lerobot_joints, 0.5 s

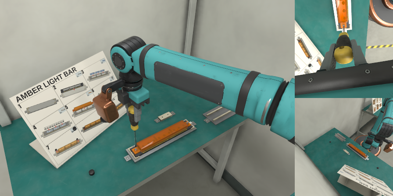R joints -13 -15 108 0 86 -81, 497 99 213, 0 0 -100, -100 -6 0, 31. Camera 26 399 732, 62 -47 -63, -61 -79 -1
{"j1.pos": -12.9, "j2.pos": -14.6, "j3.pos": 108.2, "j4.pos": -0.2, "j5.pos": 86.1, "j6.pos": -80.5, "grip.pos": 28}

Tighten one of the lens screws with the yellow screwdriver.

{"j1.pos": -12.8, "j2.pos": -14.3, "j3.pos": 108.4, "j4.pos": 0.1, "j5.pos": 85.9, "j6.pos": -80.7, "grip.pos": 20}
